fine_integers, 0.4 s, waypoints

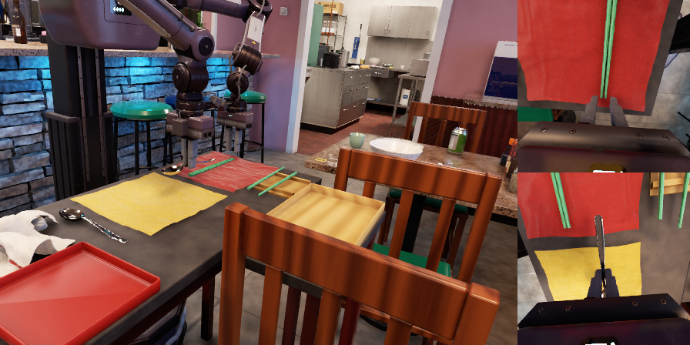R 398 -58 81, 0 0 -100, 100 -1 0, 6. L 321 245 44, 1 -3 -100, -100 -1 -1, 22. Base. Camera 987 -743 379, -47 82 -33, 85 52 8
39786,-5834,8120,22329,22094,77,606,32123,24475,4422,22169,-22049,402,2215,0,0,0

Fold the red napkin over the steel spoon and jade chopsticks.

36665,-463,7817,22209,22205,61,586,30439,25992,6035,20957,-20835,2717,2215,8,-5,-1
